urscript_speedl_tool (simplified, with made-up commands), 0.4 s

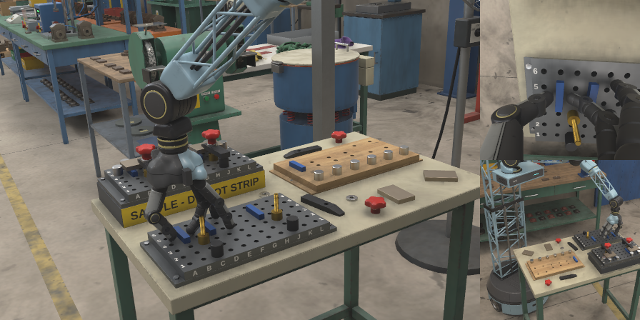R -155 525 1013, -1 100 1, 87 1 50, 21, tips 0 -24 175, 30 96 175, 0 21 177, -30 98 175. Camera 570, -2 35 94, 100 6 0

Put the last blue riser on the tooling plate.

speedl(in_tool([0.013, 0.027, -0.068, 0.00, 0.00, 0.00]), a=5)
rq_move(229)
set_thumb([0.000, 0.013, -0.002])
set_index([0.000, 0.057, -0.032])
set_middle([0.000, -0.023, -0.008])
set_ring([0.000, 0.049, -0.032])
